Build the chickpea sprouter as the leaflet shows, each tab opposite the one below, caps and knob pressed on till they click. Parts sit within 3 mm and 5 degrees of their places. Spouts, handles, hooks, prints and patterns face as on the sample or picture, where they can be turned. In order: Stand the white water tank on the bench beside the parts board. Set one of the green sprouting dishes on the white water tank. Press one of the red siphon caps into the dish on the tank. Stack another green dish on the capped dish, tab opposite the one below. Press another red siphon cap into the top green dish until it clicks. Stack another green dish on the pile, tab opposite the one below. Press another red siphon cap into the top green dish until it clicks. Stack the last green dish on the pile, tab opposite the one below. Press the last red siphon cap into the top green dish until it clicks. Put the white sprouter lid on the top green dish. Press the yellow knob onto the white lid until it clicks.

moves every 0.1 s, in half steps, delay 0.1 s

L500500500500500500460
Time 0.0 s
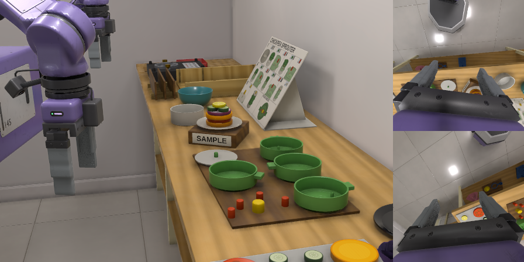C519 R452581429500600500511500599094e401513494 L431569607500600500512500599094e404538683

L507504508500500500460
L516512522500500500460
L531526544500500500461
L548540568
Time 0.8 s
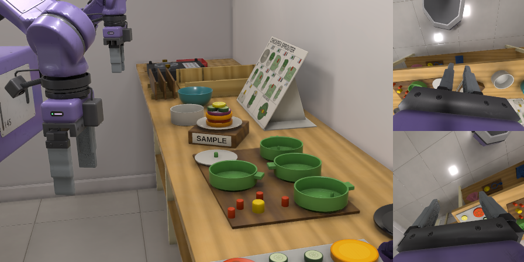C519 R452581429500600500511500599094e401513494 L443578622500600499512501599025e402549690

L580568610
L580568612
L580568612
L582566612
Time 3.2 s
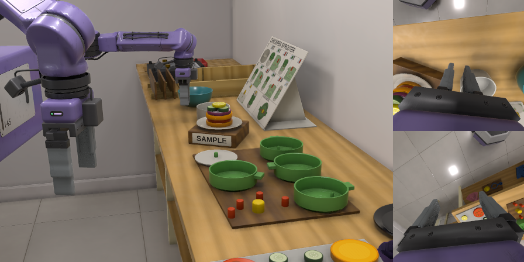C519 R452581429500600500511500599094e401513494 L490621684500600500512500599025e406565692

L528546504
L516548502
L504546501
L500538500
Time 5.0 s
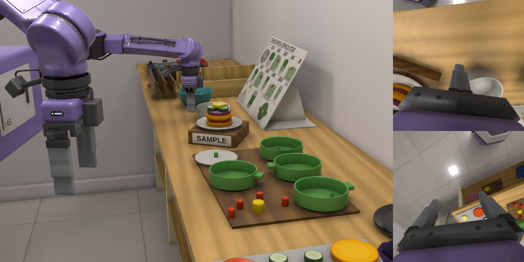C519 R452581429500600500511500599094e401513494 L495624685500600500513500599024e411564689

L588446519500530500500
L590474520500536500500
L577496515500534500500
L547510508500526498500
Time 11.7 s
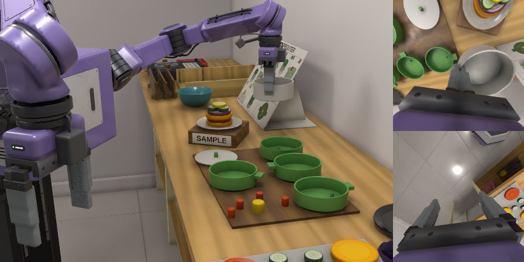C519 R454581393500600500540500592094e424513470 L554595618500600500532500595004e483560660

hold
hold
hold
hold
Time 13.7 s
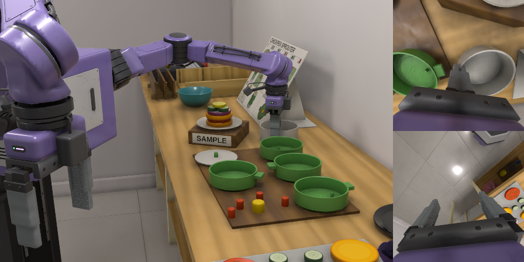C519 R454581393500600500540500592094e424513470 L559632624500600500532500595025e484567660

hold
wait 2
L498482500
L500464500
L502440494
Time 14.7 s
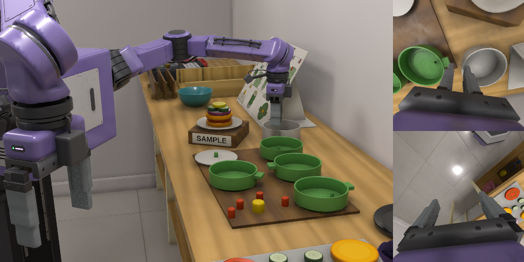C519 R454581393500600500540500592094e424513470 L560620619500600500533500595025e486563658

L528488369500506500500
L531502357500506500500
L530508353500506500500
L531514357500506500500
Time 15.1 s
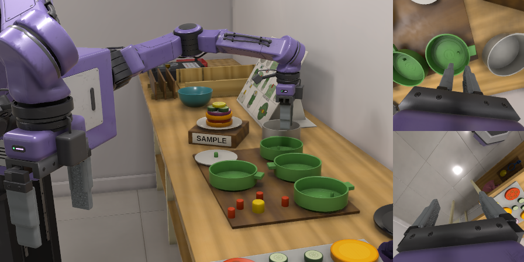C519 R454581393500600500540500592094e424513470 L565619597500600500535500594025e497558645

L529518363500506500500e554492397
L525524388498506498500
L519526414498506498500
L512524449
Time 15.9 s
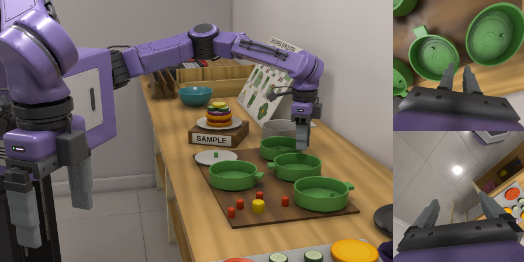C519 R454581393500600500540500592094e424513470 L570624574500600500539500592025e506558626

hold
L498508502
L498520502
L498534500
L498542500
L500538500
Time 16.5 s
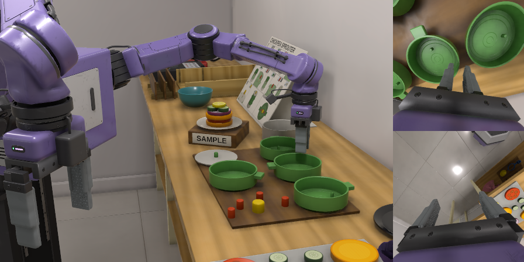C519 R454581393500600500540500592094e424513470 L570627574500600500539500592025e506558627

L500532500
L500520500
hold
hold
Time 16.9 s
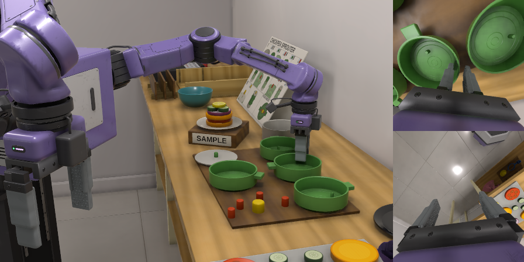C519 R454581393500600500540500592094e424513470 L570633574500600500539500592025e507560626

L500500500500500500475
hold
hold
hold
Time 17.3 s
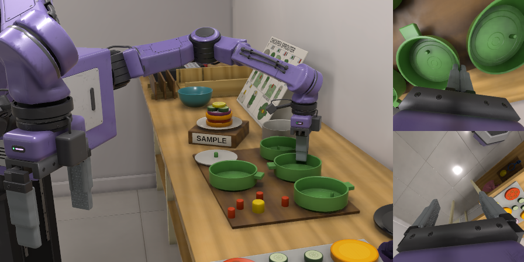C519 R454581393500600500540500592094e424513470 L570633574500600500539500592004e507560626

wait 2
L498482500
L498462502
L498440504500498500500e494482506
L498428506500496500500e491480511
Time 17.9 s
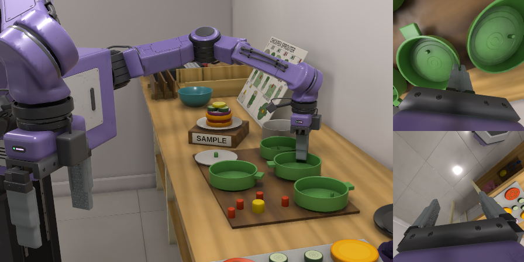C519 R454581393500600500540500592094e424513470 L570630574500600500539500592004e506559627

L493426519500486500500
L491434535500476500500
L486450551500464500500
L485468563500458502500
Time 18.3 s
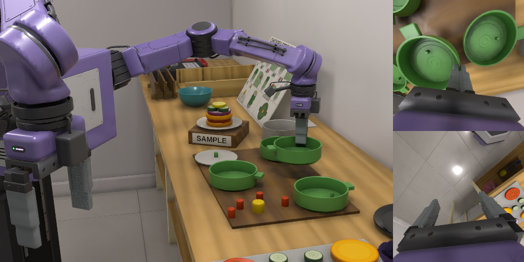C519 R454581392500600500540500592094e424513470 L569619577501600500532500595004e503555631

L483480570500452502500
L482488574500450502500
L482492574500448500500
L480496576500448500500
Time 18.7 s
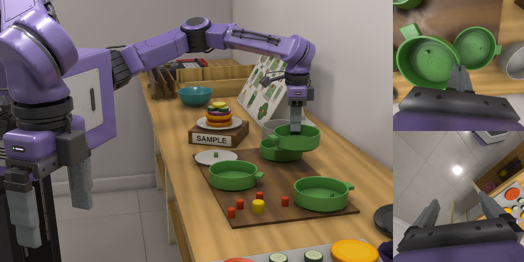C519 R454581393500600500540500592094e424513470 L567615587500600500509500600004e500553637

L480496574500450500500e466512555
L480498574500450500500
L482498574500450500500
L482498574500448500500
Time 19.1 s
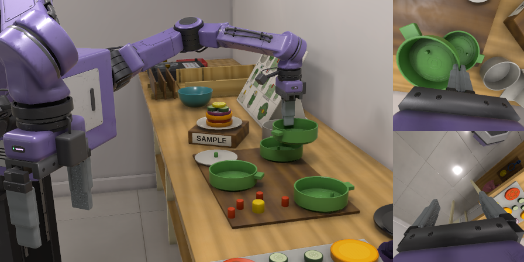C519 R454581393500600500540500592094e424513470 L564615599500600500480500598004e494555647

L480498574498450502500
L480498574498450500500
L482498574500450500500
L482500576500448500500
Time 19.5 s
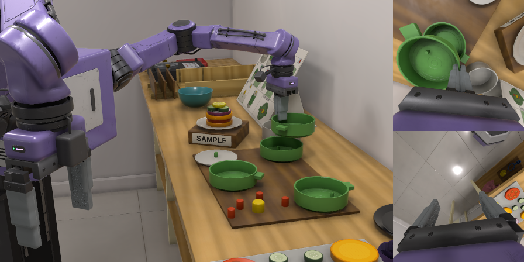C519 R454581393500600500540500592094e424513470 L560615613500600500450500587004e487558656

L482498574500448500500
L480500574500448500500
L482500574500450500500
L482502574500450500500
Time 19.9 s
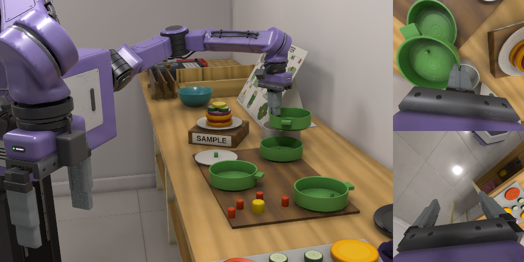C519 R454581393500600500540500592094e424513470 L558615624500600500429500571004e482562661

L482504574500450500500
L482506572500450500500
L481512568500456502500
L485516559500464500500
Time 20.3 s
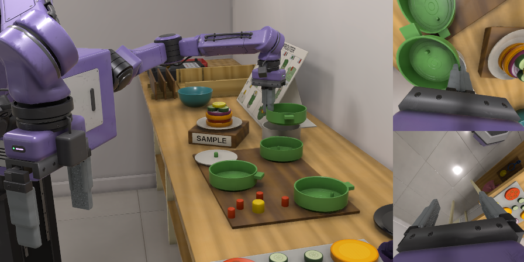C519 R454581393500600500540500592094e424513470 L554615637500600500411500545004e475571667

L489516541500476500500
L494514523
L499508510502494500500
hold
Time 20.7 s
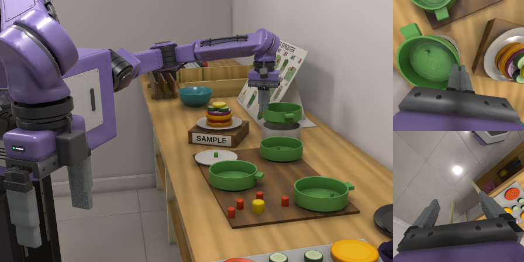C519 R454581393500600500540500592094e424513470 L553618644500600499405500533004e473575668

L500500500
hold
hold
L500510496
L500522494
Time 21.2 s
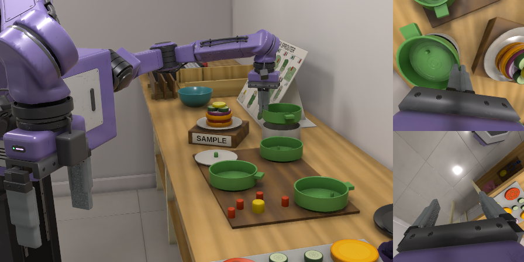C519 R454581393500600500540500592094e424513470 L553619644500600500405500532004e473575668

L498530494
L498528496
L498518498
L500510500500500500525
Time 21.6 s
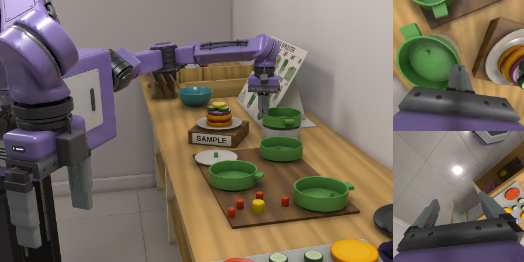C519 R454581393500600500540500592094e424513470 L552623643500600500405500532004e473575668

L500504500
hold
hold
hold
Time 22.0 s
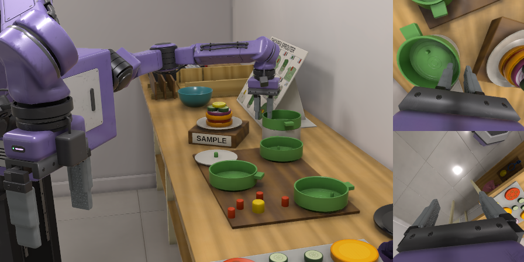C519 R454581393500600500540500592094e424513470 L552624643500600500405500532029e473575668

hold
L500482500
L500464496
L501448482500502498500
L499444462500504500500
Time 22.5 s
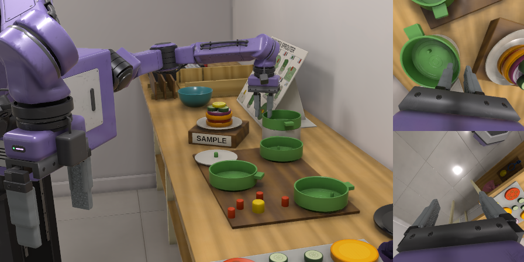C519 R454581393500600500540500592094e424513470 L553620643500600500405500532029e473575668

L498454428500508500500
L496466396500512500500
L496486370500518500500
L495498358498522500500e545444464
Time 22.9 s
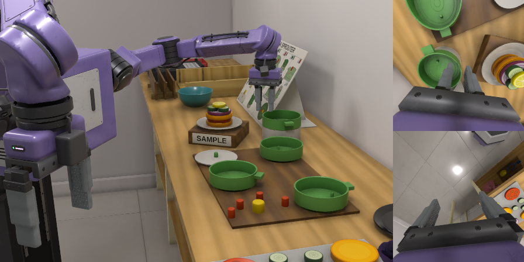C519 R454581393500600500540500592094e424513470 L552613628500600501407500537029e477568665

L494506352498528500500e552442454
L494510352498534500500e554446448
L494510352498540500500e557446437
L494510352498542500500e559450429
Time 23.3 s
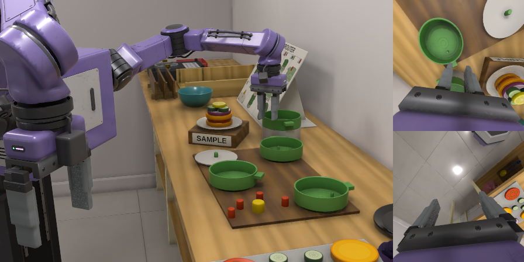C519 R454581393500600500540500592094e424513470 L551614605500600501415500553029e486558657

L494510350498544500500e560454419
L496510350498544500500e559462413
L496510350498544500500e557468405
L494510352498544500500e554476399
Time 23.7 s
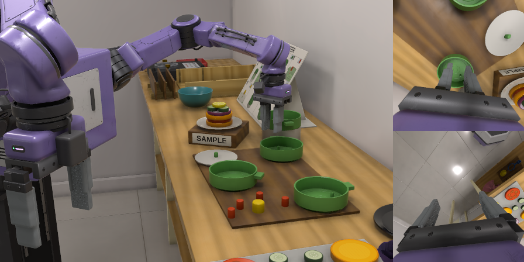C519 R454581393500600500540500592094e424513470 L551616581499600501430499572029e496551643

L496510352498544498500e550484396
L494510350498544498500e547492390
L494512350498544498500e543498384
L494512350498542500500e537504379
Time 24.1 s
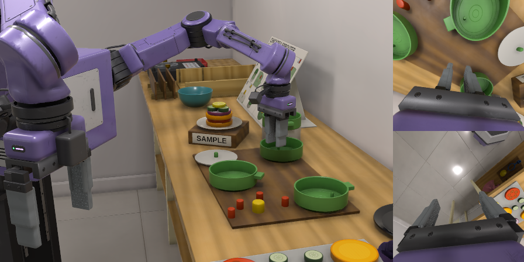C519 R454581393500600500540500592094e424513470 L550617560500600501447499585029e502549630

L496512352498540500500e528510377
L496510352498538500500e522516372
L497512356498534498500e514522372
L497516364498528498500e506528375
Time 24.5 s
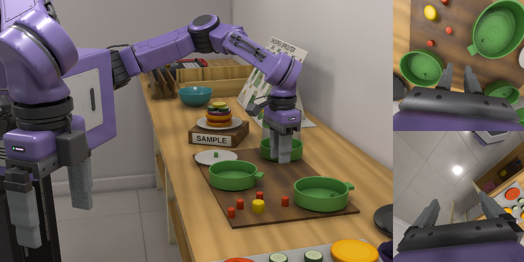C519 R454581393500600500540500592094e424513470 L549619536499600501467499594029e507550610

L497522388498522498500e501530392
L497524414498516498500e498528418
L500522450
L502516476
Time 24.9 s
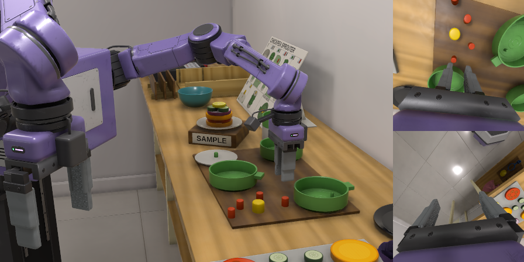C519 R454581392500600500540500592094e424513470 L548623517500600500480500598029e508555589

L501508492
hold
hold
hold
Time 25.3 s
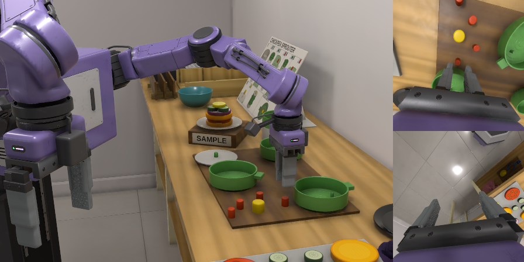C519 R454581393500600500540500592094e424513470 L548624516500600500480500598029e508556588

hold
L500512500
L500528500
L500548498
L500560498
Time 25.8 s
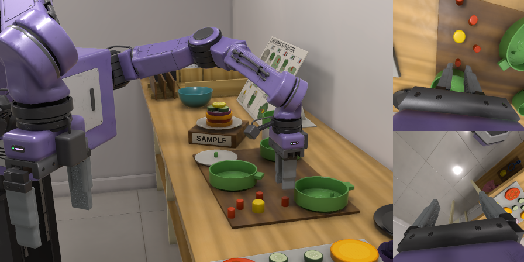C519 R454581393500600500540500592094e424513470 L548628516500600500480500598029e508557588

L500558498
L500546500e504526498
L500526502
hold
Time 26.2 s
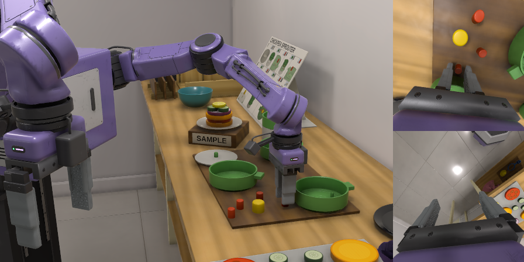C519 R454581393500600500540500592094e424513470 L549636516500600500480500598029e508560587

L500504500500500500500
L500500500500500500471
hold
hold
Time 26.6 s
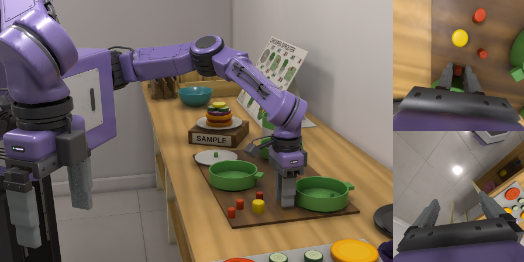C519 R454581393500600500540500592094e424513470 L548637516500600500480500598029e508562587

hold
hold
L500500500
hold
hold
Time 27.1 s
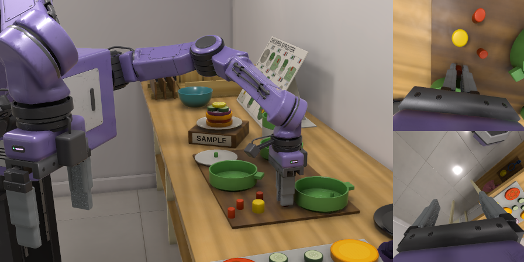C519 R454581393500600500540500592094e424513470 L548637516500600500480500598016e508562587

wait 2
L500484500
L500464500
L500438502
L500424506
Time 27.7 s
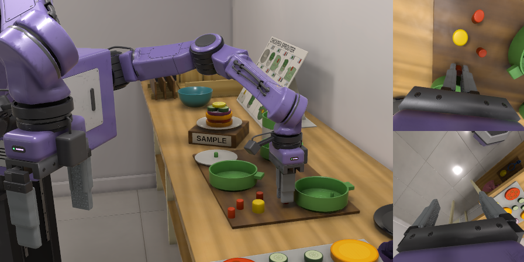C519 R454581393500600500540500592094e424513470 L549632516500600500480501598016e508559588

L504422528500504500500e500464526
L508430554502506502500e502470550
L515446589500510502500e505474584
L519460617500516502500e503480608
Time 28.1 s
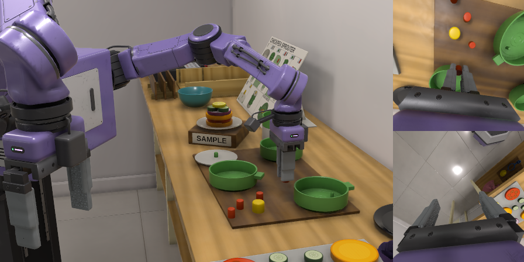C519 R454581392500600500540500592094e424513470 L549621521500600500482500598016e508555591

L523474635500522500500e500488620
L523482643500530500500e496498621
L524488645502536500500e487506619
L524490645502540502500e483514614
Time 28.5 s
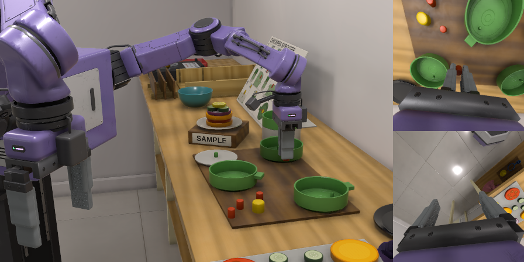C519 R454581393500600500540500592094e424513470 L553617545500600499497501600016e507552615

L523492645502544502500e476518608
L524490645502546502500e472522603
L524492647502546500500e468524597
L526490646502546500500e463526591
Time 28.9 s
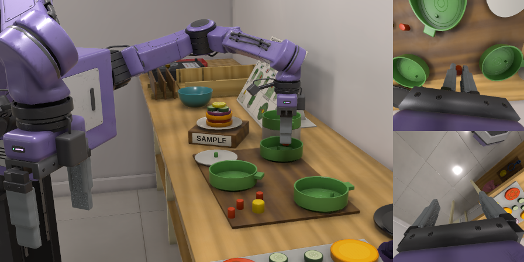C519 R454581393500600500540500592094e424513470 L557615565500600500519500598016e505555628

L526492644500546500500
L526492644500546500500
L524492645502546500500
L524490645502546500500
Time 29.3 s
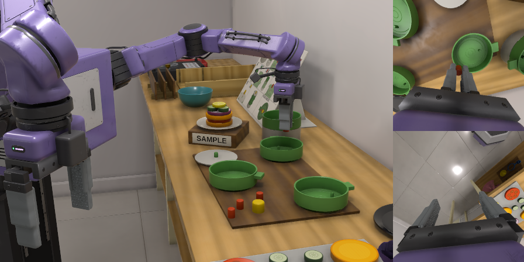C519 R454581393500600500540500592094e424513470 L561614591500600499546501589016e497560645

L524490645502544500500
L523492643502542500500
L523496639502536500500e473524536
L522500631502530500500
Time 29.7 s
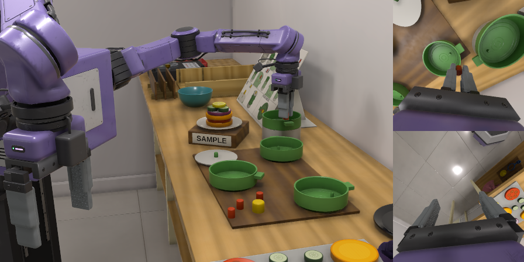C519 R454581393500600500540500592094e424513470 L565612615500600500566500575016e491563653

L519506609500524500500
L515512583500518500500
L508514550
L504514526502506500500
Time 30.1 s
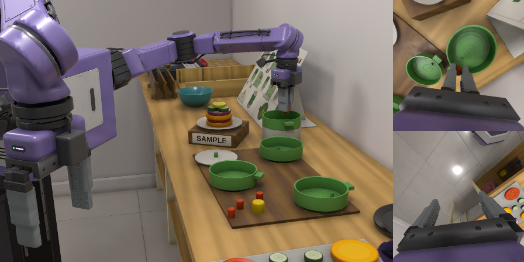C519 R454581393500600500540500592094e424513470 L568614630500600499575500567016e488565656

hold
hold
hold
hold
L498516498
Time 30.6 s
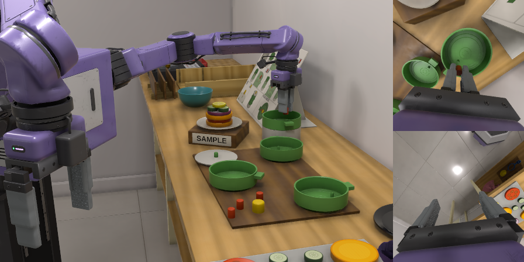C519 R454581393500600500540500592094e424513470 L568615631500600500575500566016e488565656

L498532498
L496544500
L498546500
L498542500
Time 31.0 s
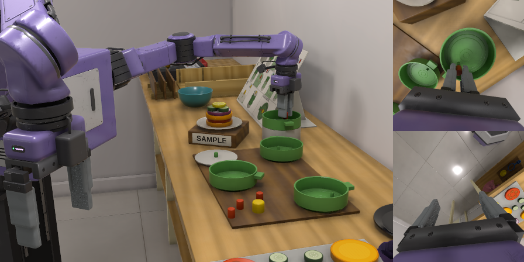C519 R454581393500600500540500592094e424513470 L568620631500600500575500566016e488567657

L500538500
L500534500
L500532498
L500532498
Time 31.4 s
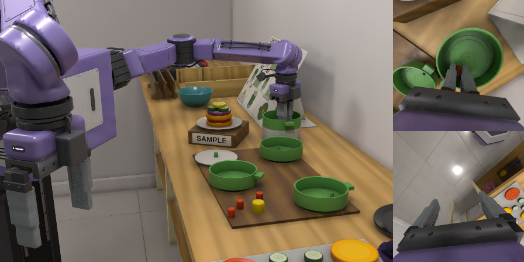C519 R454581393500600500540500592094e424513470 L568625631500600500575500566016e488568657

L500538498
L500540500
L500538500
L500522500
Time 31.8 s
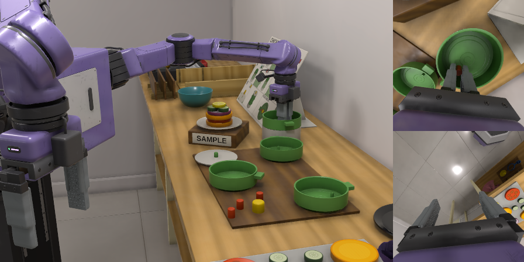C519 R453581392501600500540499592094e425513470 L568625631502600501575499566016e488568657

L500506500
L500498500
L500494498
L500492498
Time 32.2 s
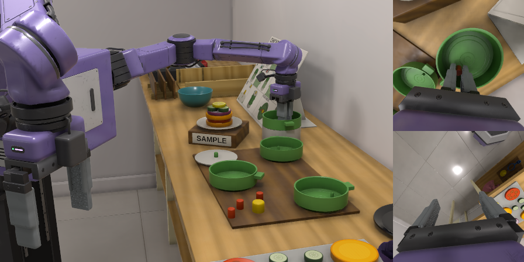C519 R454581393500600500540500592094e424513470 L568625631500600500575500566016e488568657

hold
hold
hold
hold
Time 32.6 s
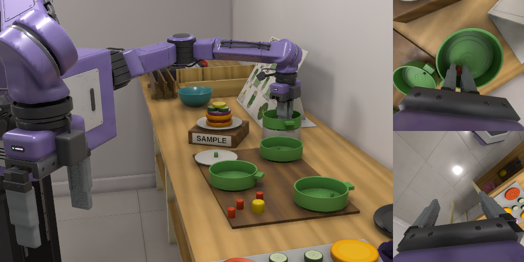C519 R454581393500600500540500592094e424513470 L568624631500600500575500566016e488567657

hold
L500502500
L500506500
hold
L500506500500500500510
L498502500500500500509
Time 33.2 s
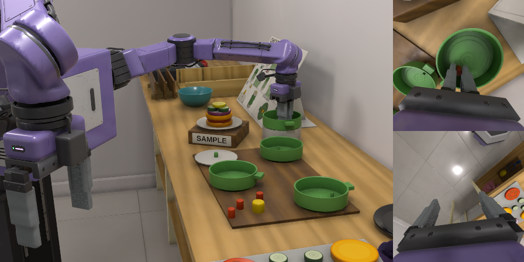C519 R454581393500600500540500592094e424513470 L568625631500600500575500566016e488567657

hold
hold
L500498500
L500486500
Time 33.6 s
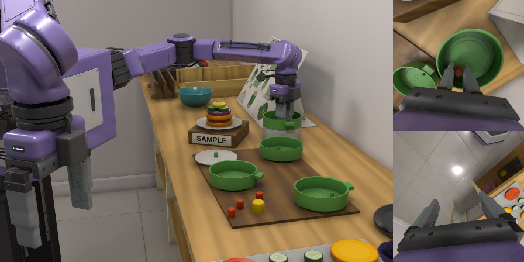C519 R454581393500600500540500592094e424513470 L568625631500600500575500566025e488567657

L500468500
L500446500
L498430498
L493432485
